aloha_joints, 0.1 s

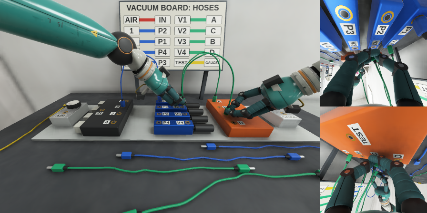R joints 70 78 -86 103 -66 18 30, 516 -230 64, 44 57 -69, -90 31 -31, 0, tips 0 -4 143, 12 -3 141, -12 15 146. L joints 87 37 -90 80 -75 25 54, 557 -66 75, 25 -68 -69, 97 16 20, 0, tips 0 9 145, 12 6 141, -12 -11 146. Torso joints 483. Base. Head 0 29. Camera 197 1 246, 88 0 -48, 0 -100 0
[1.517, 0.650, -1.569, 1.394, -1.314, 0.431, 0.936, 0.00, 0.000, 0.009, 0.145, 0.012, 0.006, 0.141, -0.012, -0.011, 0.146, 1.230, 1.370, -1.509, 1.794, -1.154, 0.313, 0.516, 0.00, 0.000, -0.004, 0.143, 0.012, -0.003, 0.141, -0.012, 0.015, 0.146, 0.483, 0.000, 0.000, 0.000, 0.001, 0.500]

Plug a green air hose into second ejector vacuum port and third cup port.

[1.540, 0.655, -1.575, 1.405, -1.320, 0.440, 0.960, 0.00, 0.000, -0.018, 0.128, 0.012, 0.017, 0.134, -0.012, 0.019, 0.128, 1.255, 1.378, -1.527, 1.804, -1.176, 0.322, 0.548, 0.00, 0.000, 0.022, 0.124, 0.012, -0.015, 0.134, -0.012, -0.014, 0.132, 0.482, 0.000, 0.000, 0.000, 0.001, 0.500]
